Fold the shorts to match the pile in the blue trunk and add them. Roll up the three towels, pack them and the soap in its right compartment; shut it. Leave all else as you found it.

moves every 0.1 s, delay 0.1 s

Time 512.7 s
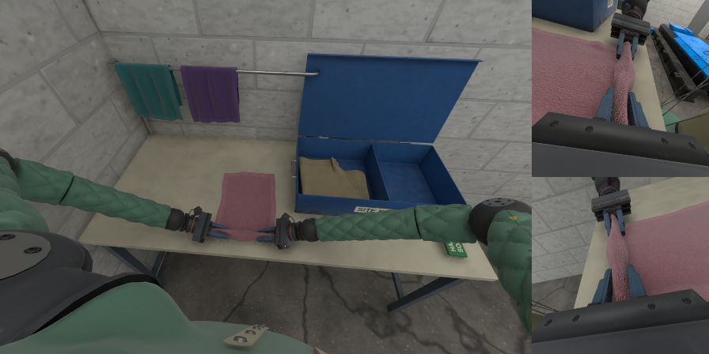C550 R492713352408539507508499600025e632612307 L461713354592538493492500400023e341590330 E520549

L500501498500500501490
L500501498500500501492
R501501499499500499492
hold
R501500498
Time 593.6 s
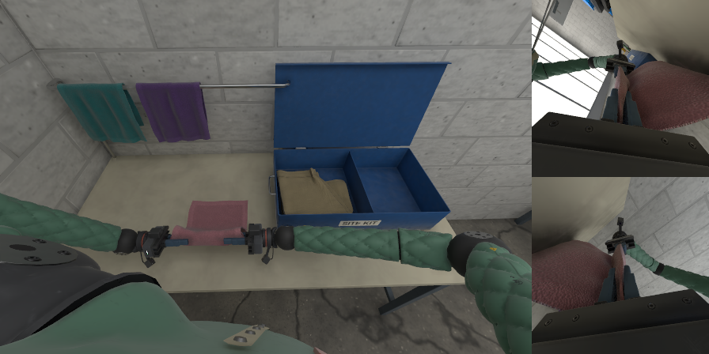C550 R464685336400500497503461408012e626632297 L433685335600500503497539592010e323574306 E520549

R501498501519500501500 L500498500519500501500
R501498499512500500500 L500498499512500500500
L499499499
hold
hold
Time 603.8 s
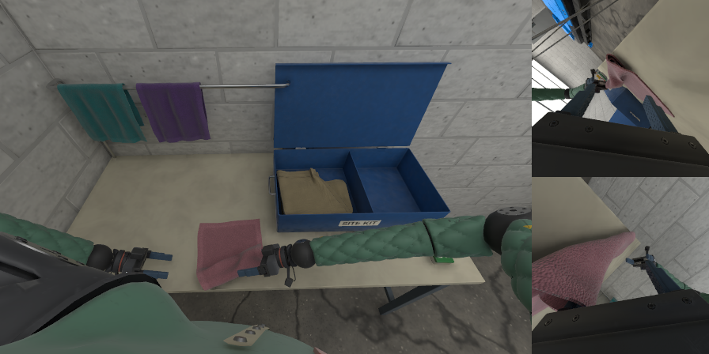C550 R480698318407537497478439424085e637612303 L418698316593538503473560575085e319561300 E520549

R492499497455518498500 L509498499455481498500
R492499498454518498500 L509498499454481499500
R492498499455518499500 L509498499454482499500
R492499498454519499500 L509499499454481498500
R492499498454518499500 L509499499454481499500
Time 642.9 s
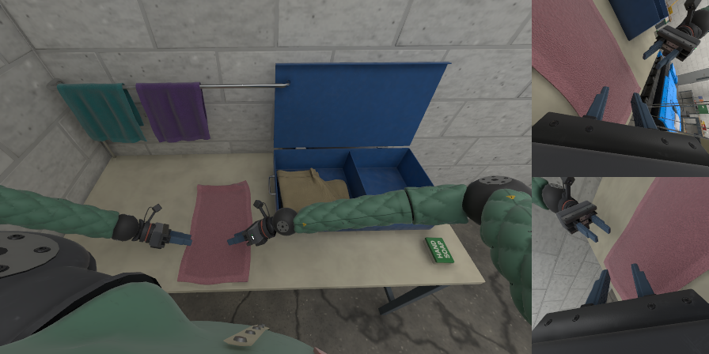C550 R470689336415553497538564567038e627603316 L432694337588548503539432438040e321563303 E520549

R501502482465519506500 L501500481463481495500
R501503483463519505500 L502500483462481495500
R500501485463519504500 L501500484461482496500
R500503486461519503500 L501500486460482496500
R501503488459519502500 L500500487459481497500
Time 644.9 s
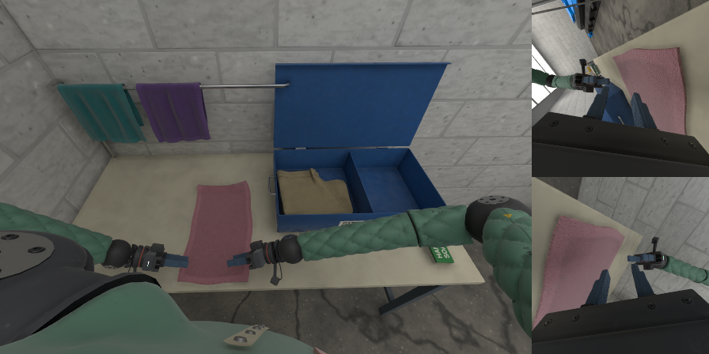C550 R470695320408539497469423443038e630612309 L433696319592539503465578553040e321565304 E520549

R501501495457519499500 L502499495457481499500
R501501495457518499500 L502499495458481499500
R500501496458517499500 L502500495458482498500
R500502495457518499500e493496508 L501501495457482498500
R499502494457518499500e493498506 L501501495457482499500
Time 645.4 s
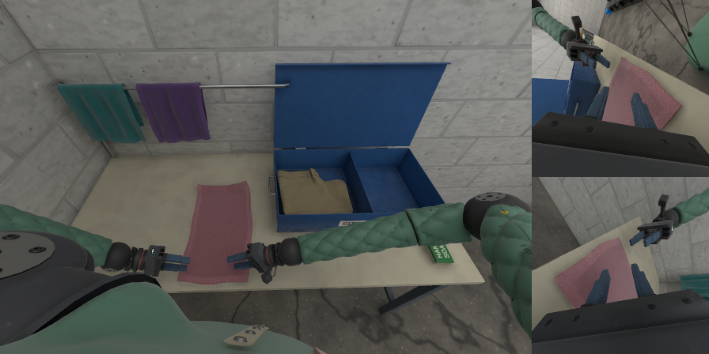C550 R470696318408539497462411524038e629610311 L434696317592539503463589472040e321565304 E520549

R499503494457518498500e492498507 L502502495457481499500
R499503494456518498500e490495509 L503504494457481499500e505505509
R499507494456519499500e488496510 L503507495457482498500
R498509494458518499500e486495512 L503509497458482498500
R498518495461517499500e480498514 L503519497460483499500
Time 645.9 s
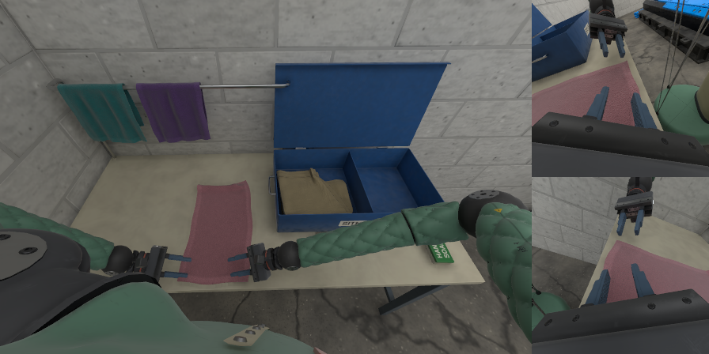C550 R469699316408539497480459589038e627610312 L434699315592539503485541410040e322567306 E520549

R498523496467514499500e476497516 L503524499467486499500
R499518498480509499500 L502517499480492500500
L501506499493497500500
R501500498499500500500 L500499498
R501498497
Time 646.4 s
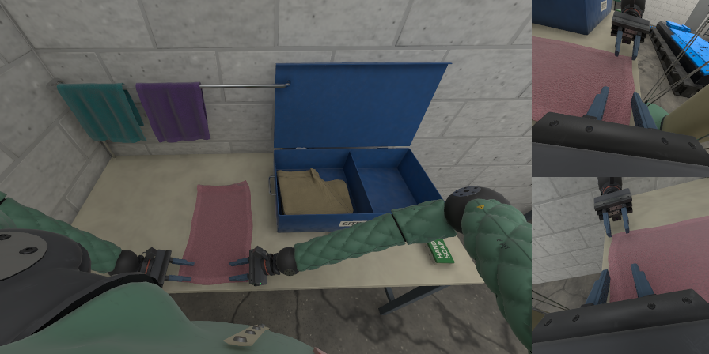C550 R469707315408539497496497600038e621611315 L435707315592539503502503400040e327573312 E520549

hold
L501500499
R500503500 L501504500
R499508501 L502508500499500500500
R499510501499501500500 L502510499
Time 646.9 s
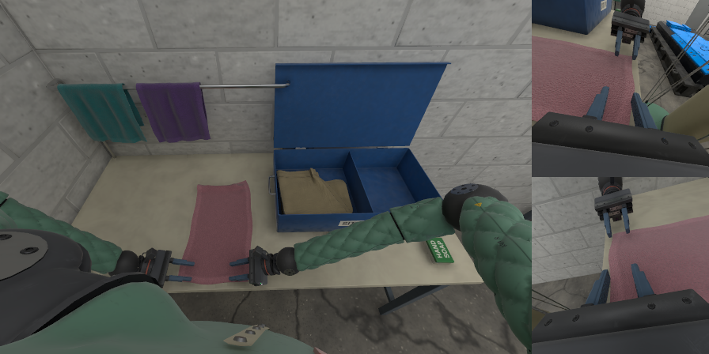C550 R469708315408539497495497600038e620610316 L435708315592539503502503400040e327574313 E520549

R499510501 L502510499499499500500
R499510501 L501510499
R499509500 L502509500
R500506499 L502506499
hold
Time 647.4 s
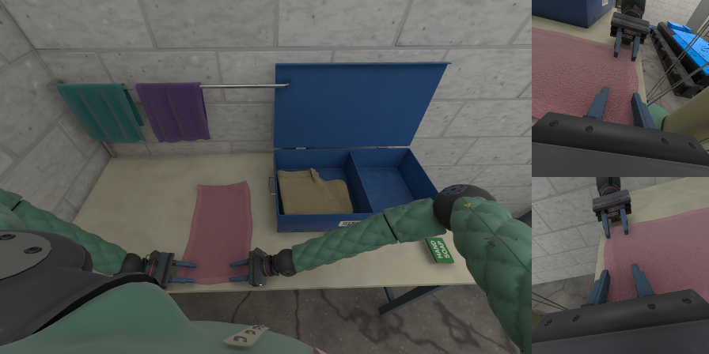C550 R468713316408539497496498600038e616612317 L436713315592538503502502400040e329579316 E520549

R500501499500500499497 L500502499500500501497
hold
L500502499500500501497
hold
L500501499501500502497
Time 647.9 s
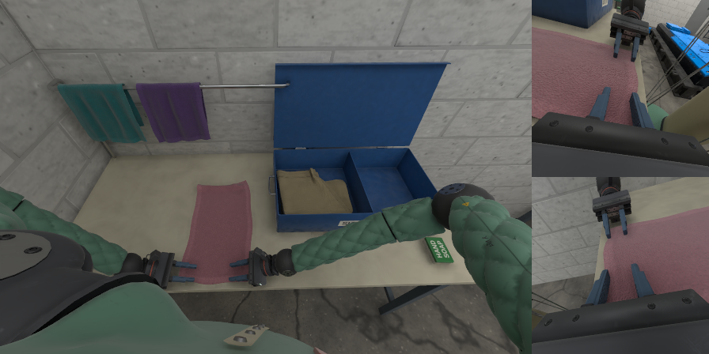C550 R468713317408539497496498600038e615612318 L436713316593538503502501400035e330579317 E520549

R500501499500500500497
L500502499500500501497
R501501499500500499497 L500502499500500501500
L500501499501500501497
R500501498501500499497
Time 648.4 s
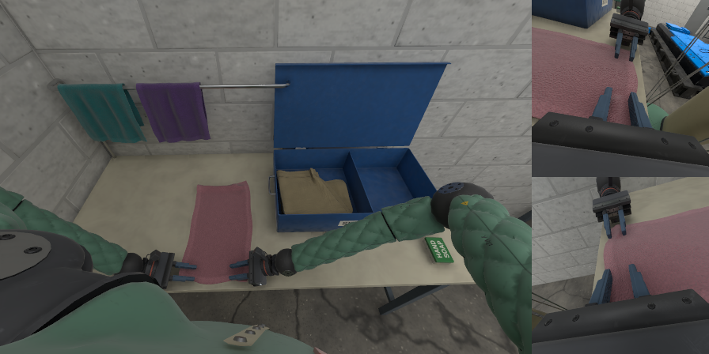C550 R468713317408538497496499600030e615611319 L436713316592538503502501400027e330579317 E520549

L500502499500500502497
R501501498500500499497
L499501499500500501497
R500501499500500499497
L500502499501500501497
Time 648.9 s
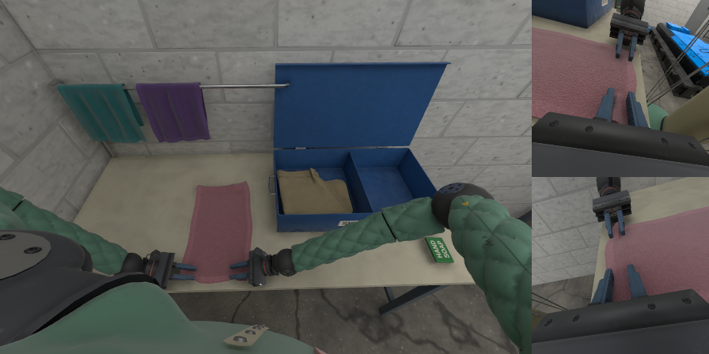C550 R468713317408538497496498600023e615611319 L436713316593538502502501400022e330579317 E520549

R501501498500500499497
L500501499500500502497
R501501498500500499497
L500502499500499501497
R501501498500500499497
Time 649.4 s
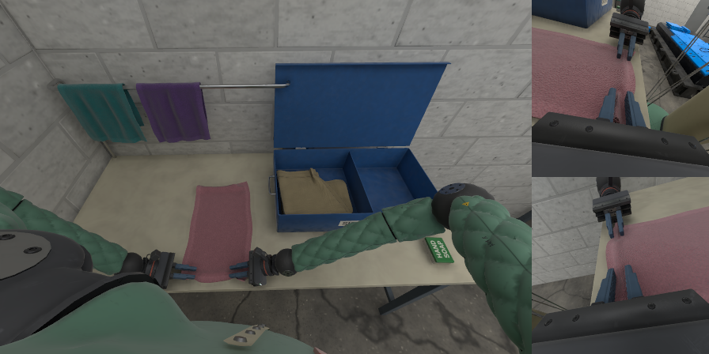C550 R468713317408538497496498600018e615611318 L436713316592538502502501400015e330579317 E520549

L499501499501500501497
R500501498500500499497
L499502499500500502497
R501501498500500499497
L499501498500500501497
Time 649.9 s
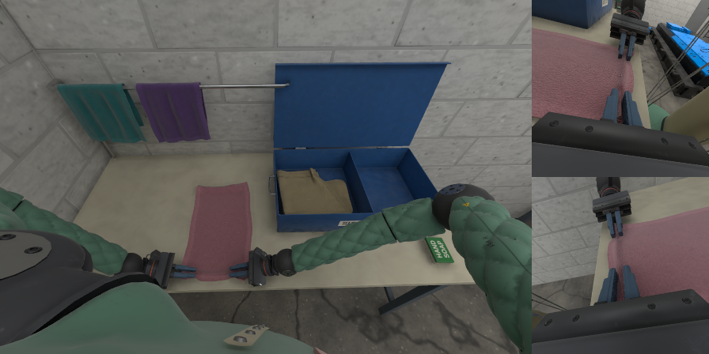C550 R468713317408538497496498600009e615612318 L436713316592538503502501400010e329579317 E520549

R501501498500500499497
L499502498500500501497
hold
L499501498500500502500
R501501498500500499497
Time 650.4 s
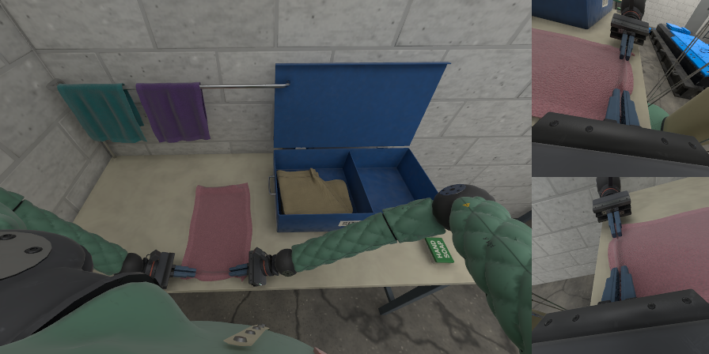C550 R468713317408538497496498600005e616612318 L436713316593538503502501400004e330579317 E520549

hold
L499502498500500501507
hold
hold
R501501498500500499507
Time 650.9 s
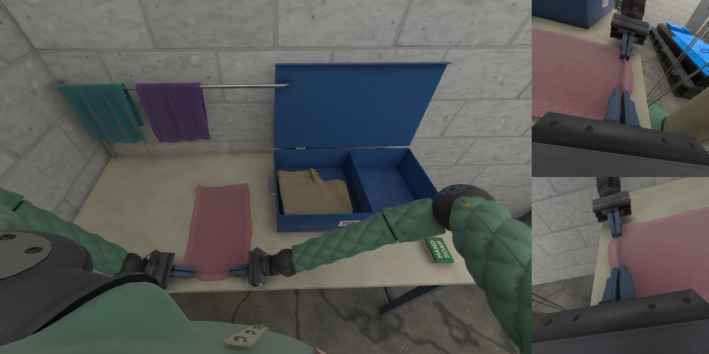C550 R468713317408538497496498600004e616612318 L436713316593538503503501400005e330579317 E520549

hold
hold
R501490500504498504500 L499490500505502497500
R501479502509496509500 L499479502510504493500
R500474505513496512500 L500475504514504490500
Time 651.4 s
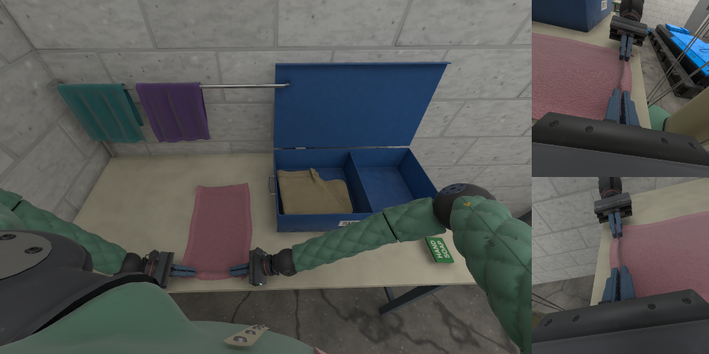C550 R468711317406535497495494600004e616611318 L436711316594535503501506400005e329579316 E520549

R500477505514496512500 L501477505515504489500
R500481506515496511500 L502481506516504490500e503501505
R500483507517496510500 L501483507517504492500
R500486507518497508500 L501486508518504493500
R499488507518497507500 L501488507519503494500
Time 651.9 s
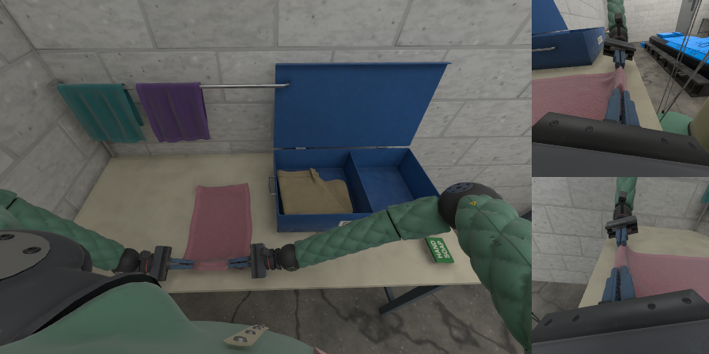C550 R467701321402518497491466594004e618610317 L436701319598518503497533406005e328577315 E520549

R499490506518497506500 L501490506519503495500
R500491505519498506500 L499491505519502496500
R500492505520498505500 L499491506519502496500
R500492505520498505500 L500491505520502496500
R500492506519499505500 L500492505520502496500
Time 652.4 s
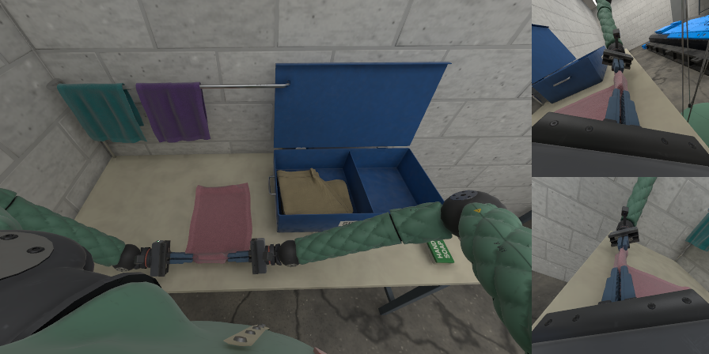C550 R467696324400509497492436576004e620613314 L436696323600509503497564423005e328577314 E520549

R500493505519499505500 L500493505520501497500
R500493505520499504500 L500493505520501497500
R500493505520499503500 L500493505520500498500
R499494504520500503500 L499494504520500498500
R499494504520500503500 L499495503520500498500
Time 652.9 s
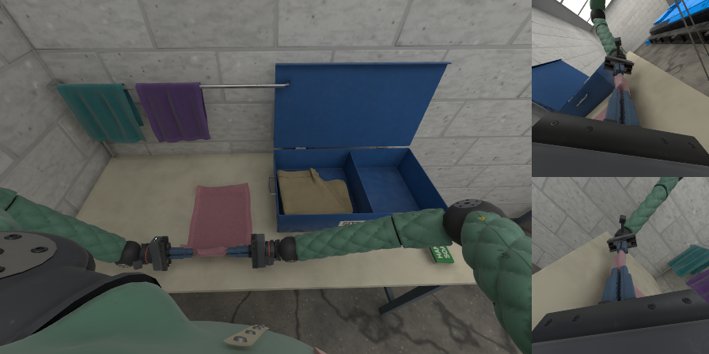C550 R466693327400503497496413550004e622617310 L436693326600503503499587450004e328578314 E520549

R500494503520500503500 L500495504520501499500
R500494504521500502500 L500495504521500500500
R500495503520500502500 L500495504521500500500
R500495503520500501500 L500495503520500500500e501499503
R500495503520500501500 L500495502520500501500e501498503
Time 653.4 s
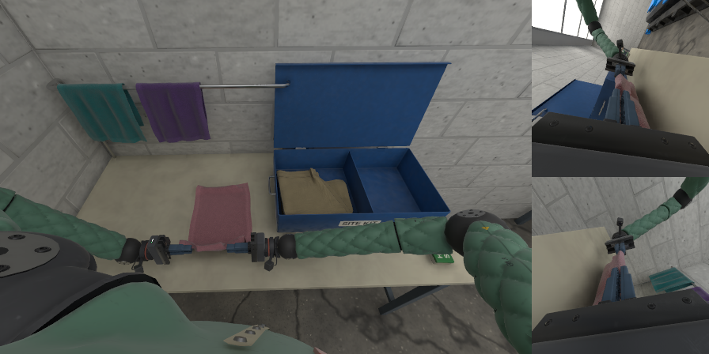C550 R466691330400500497500401516004e624622306 L435691329600500503501599485004e327578313 E520549

R500495503521500501500 L500494503520500501500
R500495502521500501500 L500494503520500501500
R500495502520500500500 L500495502520500500500
R500495503520500500500 L500495502520500500500
R500495503520500501500 L500495502520500501500
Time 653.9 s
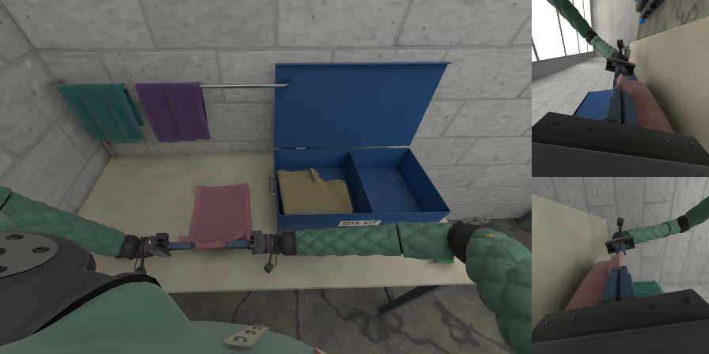C550 R466689332400500497500402479004e625625303 L435689331600500503500598520004e327576312 E520549

R500495502520500501500 L500495503521500501500
R500495502520501501500 L500495503521500501500
R500495502521501501500 L499496502520500501500
R500496502521500501500 L500495502520500501500
R500496502520500501500 L500495502521500501500
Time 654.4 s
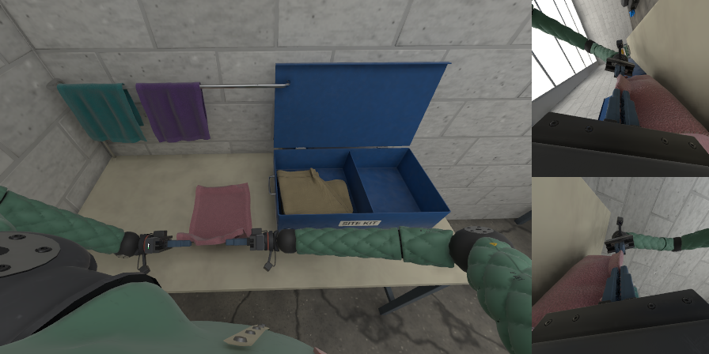C550 R465687334400500497502416446004e627629299 L434687333600500503498584554004e326575311 E520549

R500496502520500501500 L500496502521500501500
R500496502520500500500 L500496502520500500500
R500496502521500500500 L500496501520500500500
R500496501521500501500 L500496501521500501500
R500497500520500501500 L501496501521500501500
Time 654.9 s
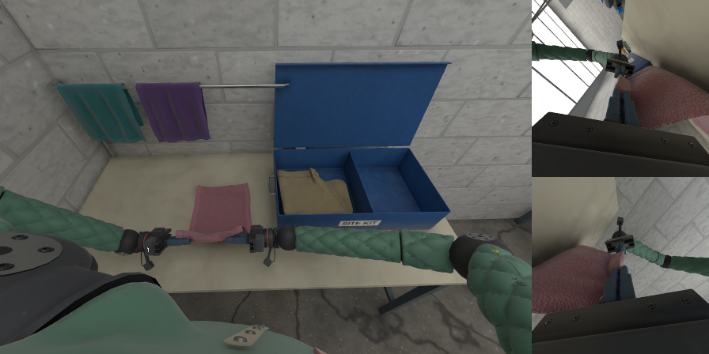C550 R465686335400500497502442419004e627632296 L434686334600500503497559581004e325574310 E520549

R501496500520500501500 L501496500520500501500
R501497500519500501500 L500497500519500500500
R501498500512500500500 L500498499512500500500
R500499499505500500500 L501499499505500500500
hold
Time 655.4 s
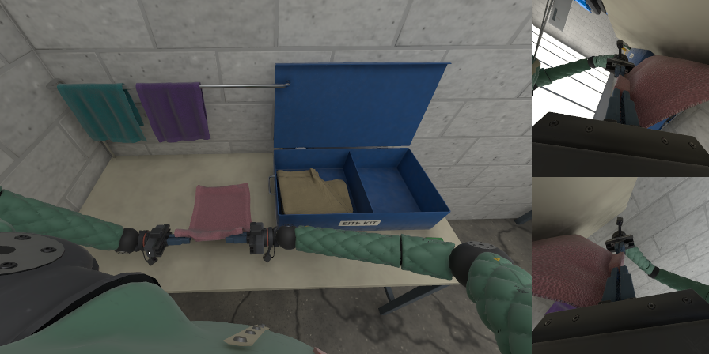C550 R465685336400500497503467406004e627636293 L434685335600500503497533594004e325574309 E520549

hold
R501498499 L500498499
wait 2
R501498499508500500500 L501498499508500501500
R501498500517500500500 L501498499517500501500
R501498500521500501500 L500498499521500501500
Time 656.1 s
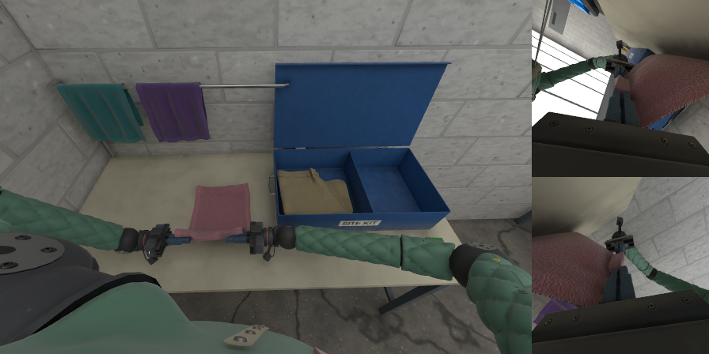C550 R465685336400500497503474404004e627636292 L434685335600500503497526596004e325573309 E520549

R500498499521501501500 L500498499521500500500
R500499498520501501500 L500498499520500500500
R500498498520500501500 L501499498520500501500
R501499498520500501500 L501499498520500501500e503501506
R501499498520500501500 L501499498520500501500
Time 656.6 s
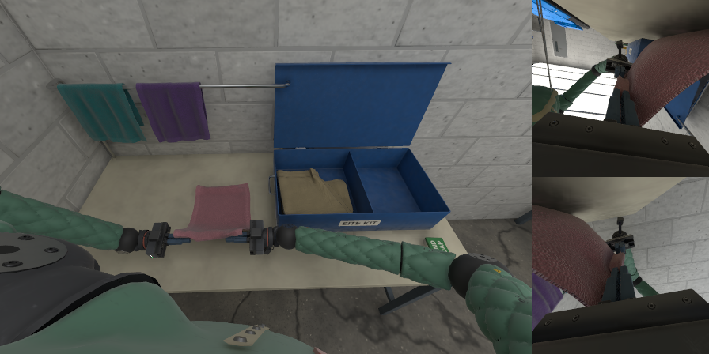C550 R465685336400500497503510401004e627641287 L434685335600500503497489599004e324574309 E520549

R501499498521500501500 L501498499521500501500
R500499498521500500500 L500499497521500501500
R500499498521500500500 L500499497521500500500
R501499498520500501500 L500500497520500500500
R501500497521500501500 L501500498520500501500
